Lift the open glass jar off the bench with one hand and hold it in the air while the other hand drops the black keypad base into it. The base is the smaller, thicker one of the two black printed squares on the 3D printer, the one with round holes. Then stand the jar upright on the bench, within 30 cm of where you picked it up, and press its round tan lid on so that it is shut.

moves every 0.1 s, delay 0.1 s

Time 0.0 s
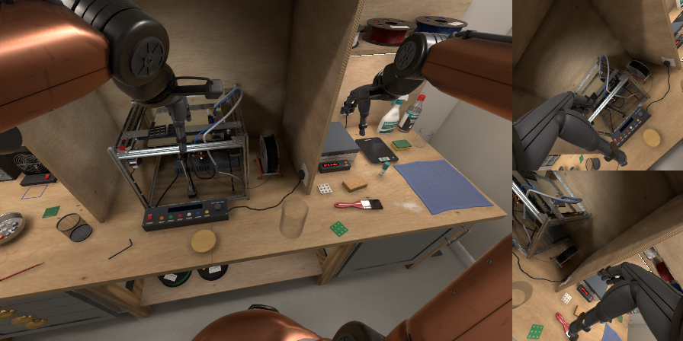C545 R564577374500600500483500598080t513490603i518589604m503590605r489590602e574526273 L468561336500600499518499402081t513510603i518411604m503411605r489410602e438520243

hold
L500501501
L500505506498501498500
L500512514496502496500
L500519524495503494500
L498526533494503492500e512503530
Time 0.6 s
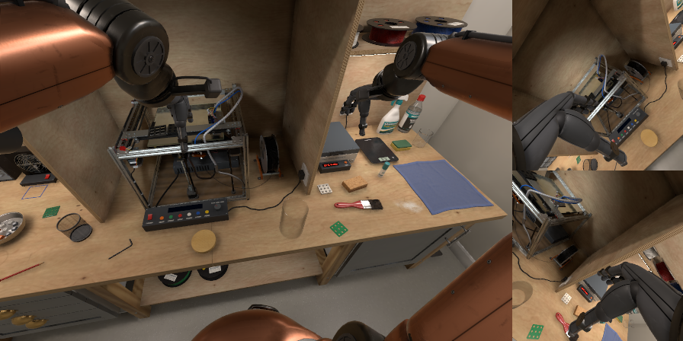C545 R565577374500600500483500598080t513490603i518589604m503590605r489590602e574526274 L468564340504600495516495401081t513510603i518411604m503411605r489410602e439521249

L494531541495502491500e515505537
L490533549498502491500e517509542
L482535555502500493500e517513545
L474535558505498496500e518517545
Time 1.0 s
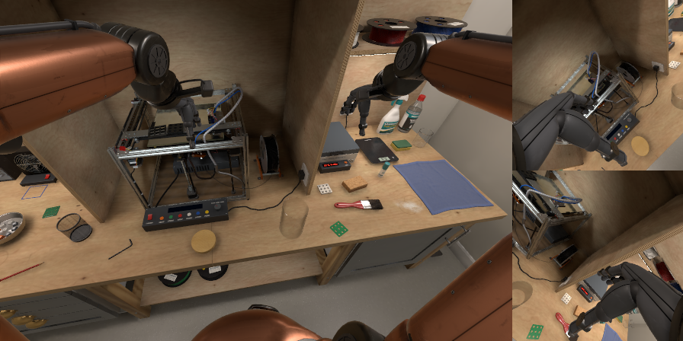C545 R564577374500600500483500598080t513490603i518589604m503590605r489590602e574526274 L465576356515598489512487402081t513510603i518411604m503411605r489410602e444523261

L467533558509497499500e518520544
L462529556511497504500e518523541
R500499499 L460524551512496508500e517524537
L461519544513496510500e515524532
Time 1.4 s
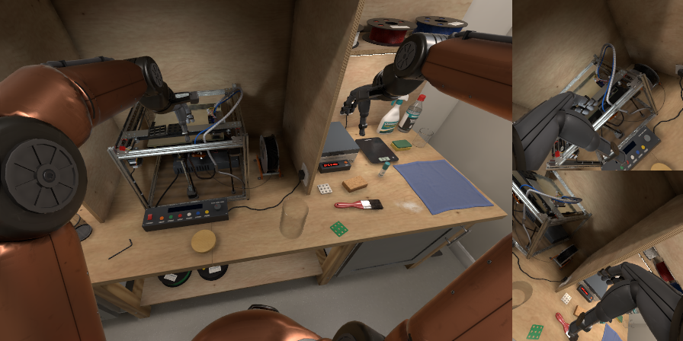C545 R565577374500600500483500598080t513490603i518589604m503590605r489590602e574526273 L449592384515599502516500401081t513510603i518411604m503410605r489410602e453535285

L466513535512497511500e512521525
L472508527509498511500e510518519
L480504518507499508500e507513513
L489502510504499505500
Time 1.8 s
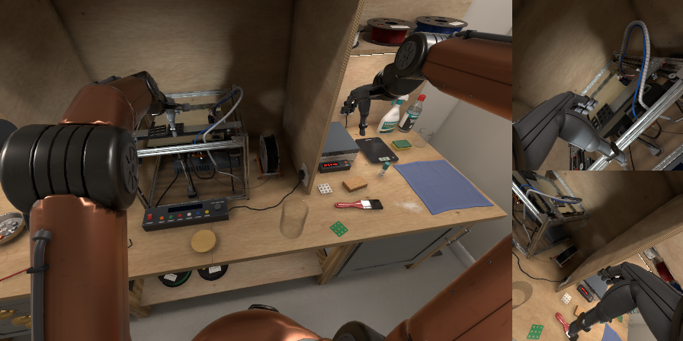C545 R565577374500600500483500598080t513490603i518589604m503590605r489590602e574526273 L435597398499599517518517403081t513510603i518411604m503410605r489410602e457542294

L496500503
hold
hold
hold
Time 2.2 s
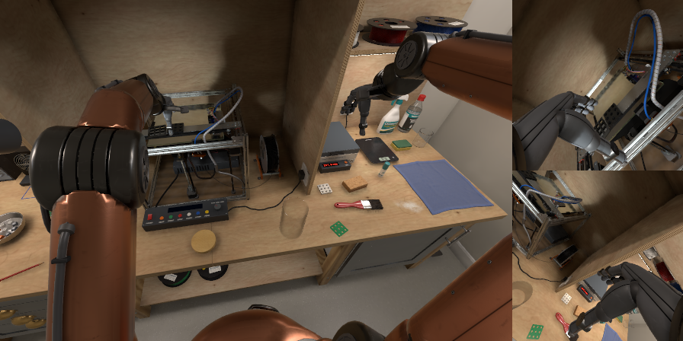C545 R564577374500600500483500598080t513490603i518589604m503590605r489590602e574526273 L433597400496598519518520404081t513510603i518411604m503410605r489410602e458543294

hold
Rt500497499i500504498m500501499
Rt500490495i500511494m500507496r500504498
Rt500484491i500516490m500512493r500509495
Rt499484488i500519487m500517489r500516490
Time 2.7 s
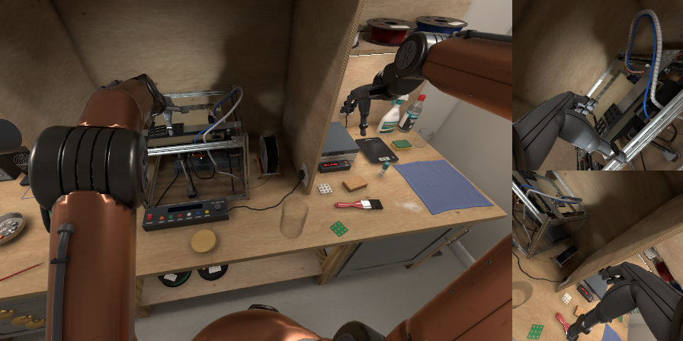C545 R565577374500600500483500598080t513480599i518596601m503596602r489594600e574526273 L433597400496598519518520404081t513510603i518411604m503410605r489410602e458543294

Rt498489490i500514488m500512491r500516488
Rt499494494i500505495m500510493
Rt501497497i500503495m500505496r500506494
hold
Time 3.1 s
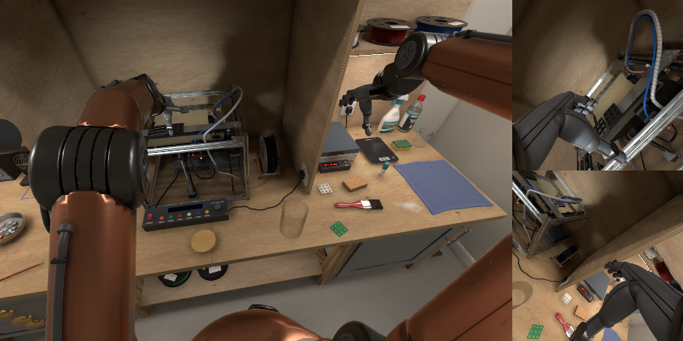C545 R565577374500600500483500598080t512470590i518608592m503610592r489609589e574526273 L433597400496598519518519404081t513510603i518411604m503410605r489410602e458543294

R500500500 L500500501
R500505499500501502500r500501500 L498501504501500500500
R501512498501502504500 L496503508
R501521497501502508500 L493506516502500501500
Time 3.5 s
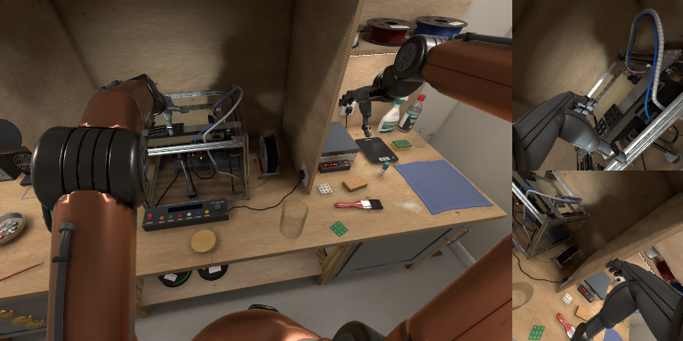C545 R565579374497600501484499599080t512469589i518610590m503611591r489611587e575526273 L432598402496598520518520404081t513510603i518411604m503410605r489410602e457545296

R501530496501503512500 L492509523502501501500
R502540495502504515500 L490513529503501500500
R501546494502505517500 L489515532504500500500
R501548493502506517500 L491516529504500501500
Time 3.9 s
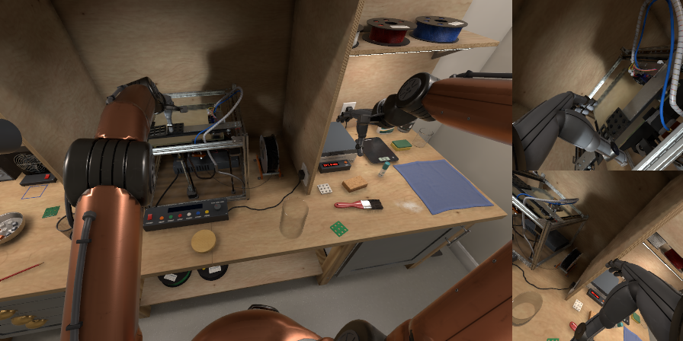C545 R564593372479598503489494599080t513469589i518610589m503611591r489611588e577527273 L428602412496597523518524404081t513510603i518411604m503410605r489410602e454554302

R502548493502506517500 L494515524503500501500
R503548493502506518500 L496511517502500500500
R502548493503506518500 L498508511502500500500
R502548493503506518500e557547500 L499504505
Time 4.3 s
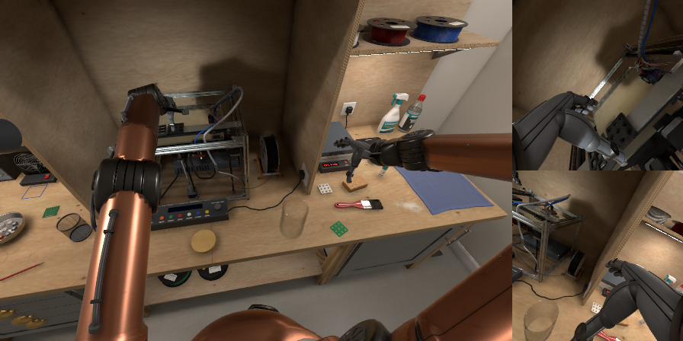C545 R565614369455589508500491600080t513469589i518610589m503611591r489611588e586533276 L425608421495596527518527405081t513510603i518411604m503410605r489410602e449571310

R503548492502506518500e565564494
R504547493503506518500e563578488 L501499500
R503548493503506518500e553587483
R501549493503506517500
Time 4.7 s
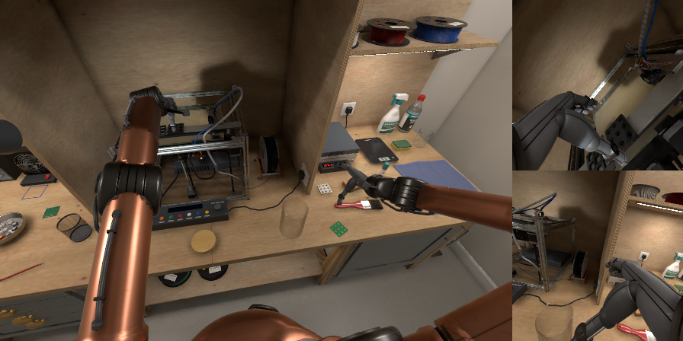C545 R565638366432572517513489599080t513469589i518610589m503611591r489611588e616568273 L425609423494596528517528406081t513510603i518411604m503410605r489410602e448574312

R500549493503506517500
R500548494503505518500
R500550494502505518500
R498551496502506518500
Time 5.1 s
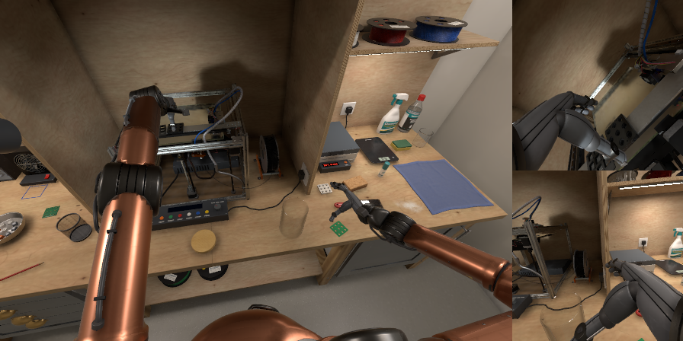C545 R565655364419554524522490597080t513469589i518610589m503611591r489611588e624597267 L425609423494596528517528406081t513510603i518411604m503410605r489410602e448574312

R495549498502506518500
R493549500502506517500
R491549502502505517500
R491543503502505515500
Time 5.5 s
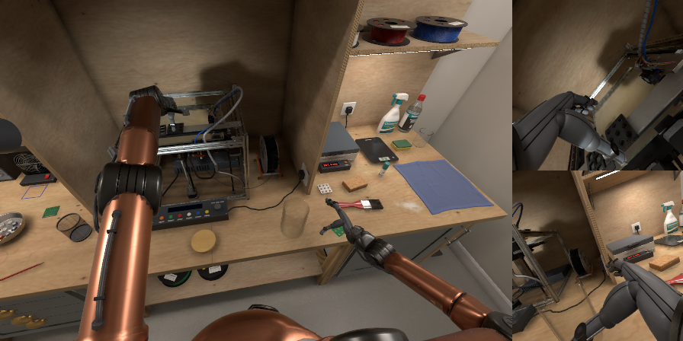C545 R562676364410530533533495594080t513469589i518610589m503611591r489611588e620625263 L425609423494596528517528406081t513510603i518411604m503410605r489410602e448574312

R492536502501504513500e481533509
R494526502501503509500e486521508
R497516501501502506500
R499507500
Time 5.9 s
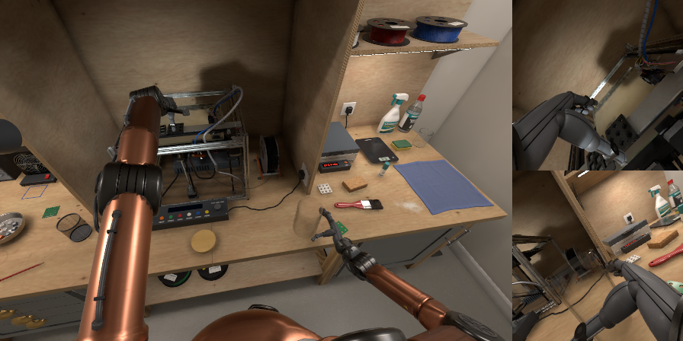C545 R559690365408513538539500592080t513469589i518611589m503612590r489611588e611642267 L425609423495596528517528406081t513510603i518411604m503410605r489410602e448574312

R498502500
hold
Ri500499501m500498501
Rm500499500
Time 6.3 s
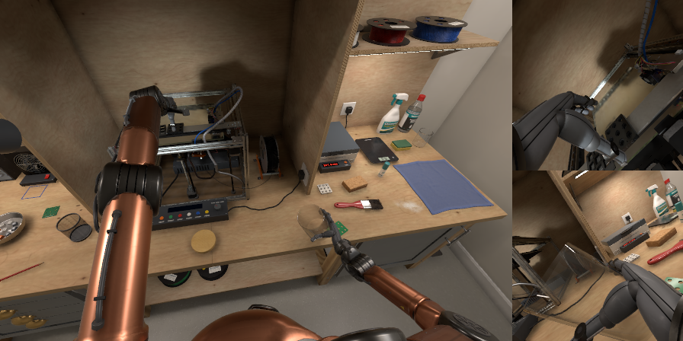C545 R559691365409512539539499592080t512469589i518610589m503611591r491612586e611642267 L425609423494596528517528406081t513510603i518411604m503410605r489410602e448574312

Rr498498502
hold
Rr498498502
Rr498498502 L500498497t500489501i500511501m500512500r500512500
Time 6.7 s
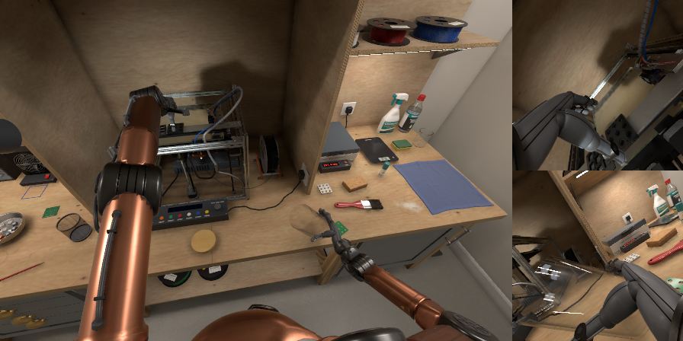C545 R559691365409513538539499592080t512469589i518610590m503610591r490612587e611642267 L425609423494596528517528406081t513510603i518411604m503410605r489410602e448574312

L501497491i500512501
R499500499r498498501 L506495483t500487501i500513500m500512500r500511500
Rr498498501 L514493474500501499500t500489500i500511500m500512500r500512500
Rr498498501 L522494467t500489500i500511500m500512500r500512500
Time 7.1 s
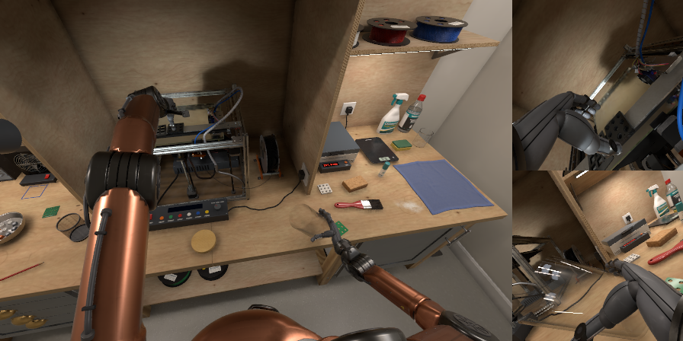C545 R559691365409513538539499592080t512469589i518610590m503610591r490611588e611642267 L427607417495596528517528406061t513498605i518425605m503423605r490423602e451565308

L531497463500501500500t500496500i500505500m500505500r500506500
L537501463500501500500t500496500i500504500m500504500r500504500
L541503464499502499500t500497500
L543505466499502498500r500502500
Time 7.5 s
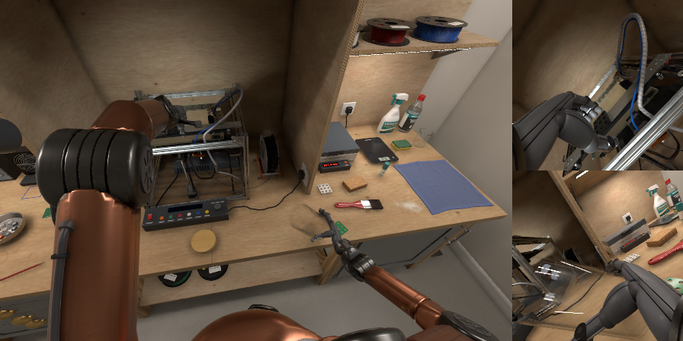C545 R559691365409512538539499592080t512469589i518610590m503610591r490611588e611642267 L442606402496596529515529406045t513490605i518433605m503432605r490432602e458545296

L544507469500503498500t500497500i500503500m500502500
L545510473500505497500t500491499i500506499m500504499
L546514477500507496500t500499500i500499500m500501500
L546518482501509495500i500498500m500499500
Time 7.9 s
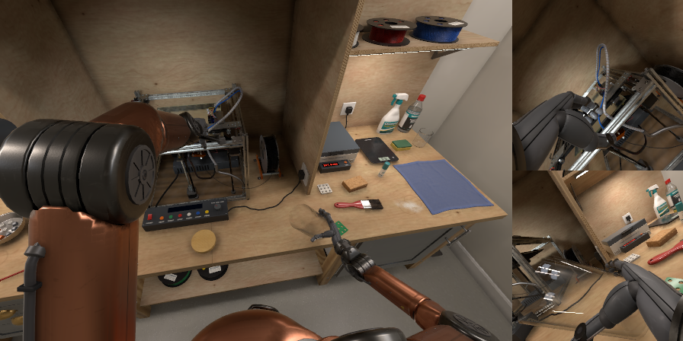C545 R559691365409512538539499592080t512469589i518610590m503610591r490611588e611642267 L464611389503596529509529405034t513483604i518438605m503436605r490433602e464535286

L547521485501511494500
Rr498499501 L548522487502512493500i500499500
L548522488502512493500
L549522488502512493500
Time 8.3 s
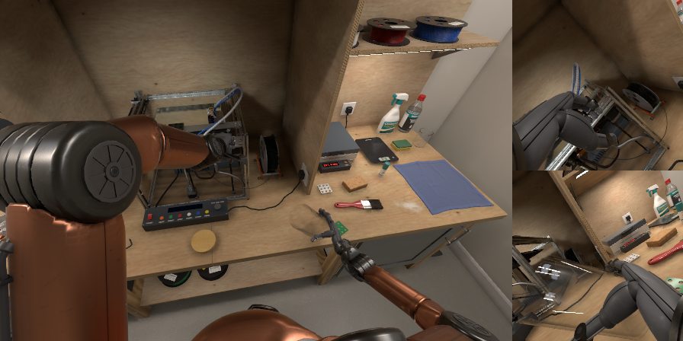C545 R559691365409513538539499592080t512469589i518610590m503610591r489611587e611642267 L486620383516594531496532405040t513486605i518435605m503434605r490433602e457538289

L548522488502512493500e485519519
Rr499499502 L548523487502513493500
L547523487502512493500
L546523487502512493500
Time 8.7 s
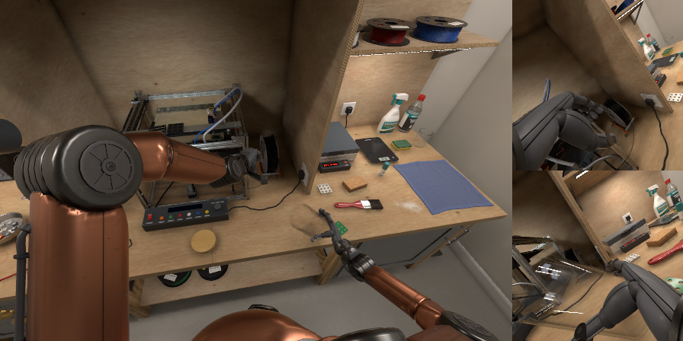C545 R559691365409513538539499592080t512469589i518610590m503610591r489611588e611642267 L505628379529591530483535408040t513487605i518435605m503434605r490433602e453544295

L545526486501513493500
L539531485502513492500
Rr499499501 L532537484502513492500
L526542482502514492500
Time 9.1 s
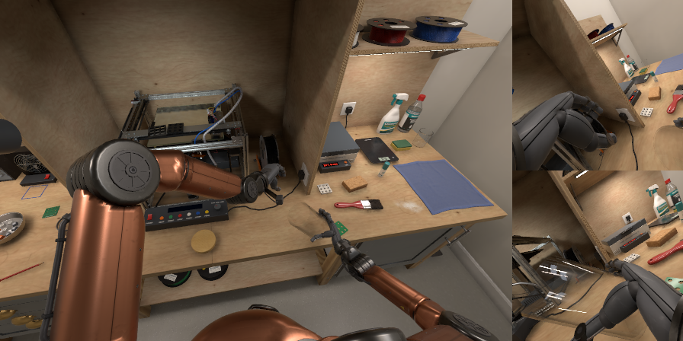C545 R559691365409512538539499592080t512469589i518610590m503610591r489611588e611642267 L524641373544586525471540413040t513487605i518435605m503434605r490433602e451557305

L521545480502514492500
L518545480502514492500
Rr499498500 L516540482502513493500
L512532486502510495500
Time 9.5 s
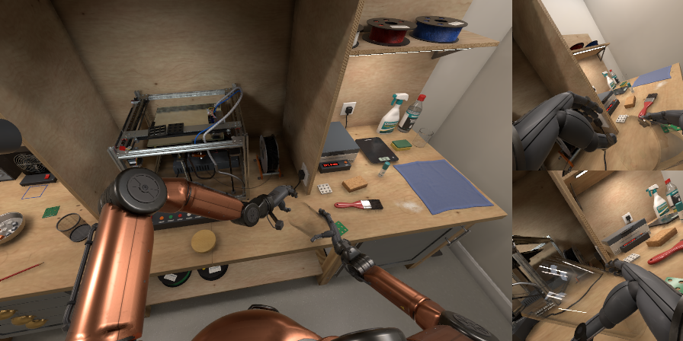C545 R559691365409513538539499592080t512469589i518610590m503610591r490611588e611642267 L535661364559579516457548423040t513487605i518435605m503434605r490433602e443588314

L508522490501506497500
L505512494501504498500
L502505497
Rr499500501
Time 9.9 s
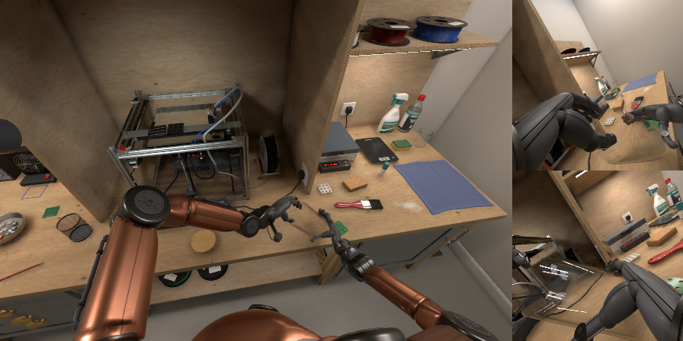C545 R559691365408512538539500592080t512469589i518610590m503610591r489610587e611642267 L537667361563577514454551427040t513487605i518435605m503434605r490433602e441598314

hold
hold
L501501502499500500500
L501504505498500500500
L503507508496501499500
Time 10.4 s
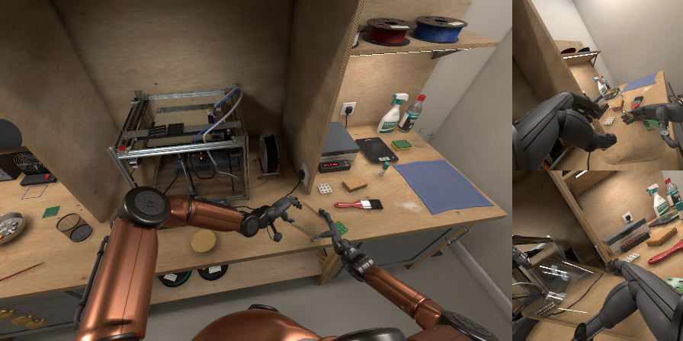C545 R559691365408513538538500592080t512469589i518610590m503610591r489611588e611642267 L537668362563577512454549426040t513487605i518435605m503434605r490433602e442599314

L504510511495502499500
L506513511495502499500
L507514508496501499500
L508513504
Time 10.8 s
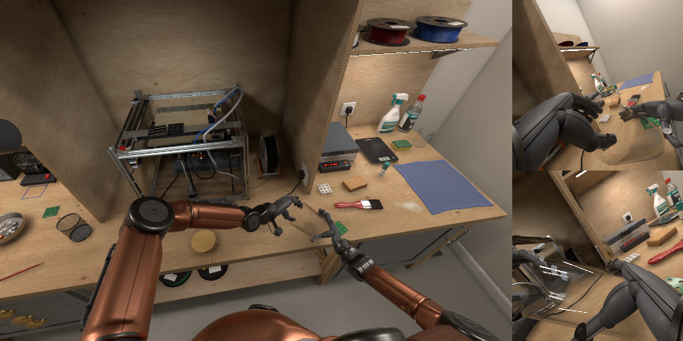C545 R559691365408513538539500592080t512469589i518610590m503610591r489611588e611642267 L540673366564576505453545424040t513487605i518435605m503434605r490433602e442609313

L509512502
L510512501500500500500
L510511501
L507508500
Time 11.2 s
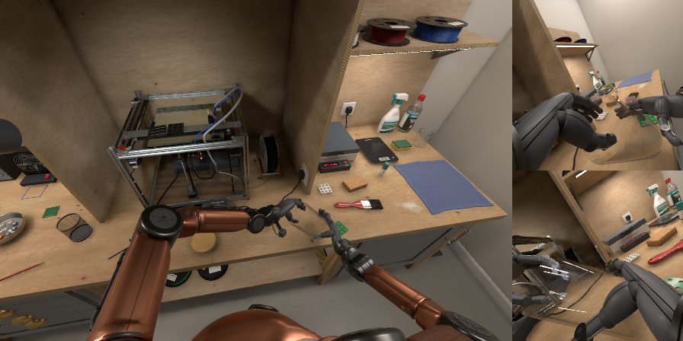C545 R559691365408513538539500592080t512469589i518610590m503610591r489611588e611642267 L544678367564576505453545424040t513487605i518435605m503434605r490434602e447615313

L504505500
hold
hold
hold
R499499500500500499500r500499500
